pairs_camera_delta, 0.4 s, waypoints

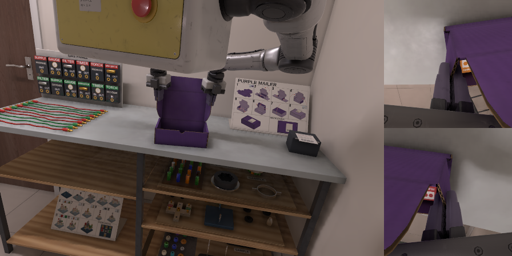R 82 -118 1015, -15 86 49, 94 -2 33, 2. L -147 -138 1005, -5 87 49, 95 19 -24, 2. Base. Camera 415, 10 -93 -34

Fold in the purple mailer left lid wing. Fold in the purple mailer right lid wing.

R: position x=-10 y=+10 z=-12 rotation rx=+5.1 ry=+13.7 rz=+5.9 grip=+1 | L: position x=+9 y=+12 z=-11 rotation rx=+8.4 ry=-12.4 rz=-5.6 grip=+1
